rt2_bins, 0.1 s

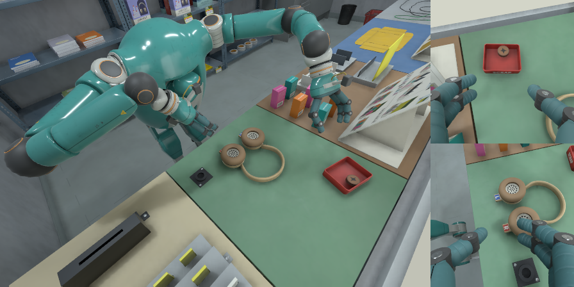R 397 -97 171, 11 61 -79, 98 -20 -1, 40, tips 0 -29 146, 12 28 146, -12 29 147. L 666 175 147, 57 -19 -80, -31 -95 1, 69, tips 0 44 145, 12 -43 146, -12 -43 146. Base. Camera 775 -363 578, -54 41 -74, 68 73 -10

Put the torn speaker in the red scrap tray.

0 128 128 128 128 128 128 173 128 128 128 128 128 128 128 128 128 127 129 129 128 128 128 114 128 128 128 128 128 128 128 128 128 128 128 128
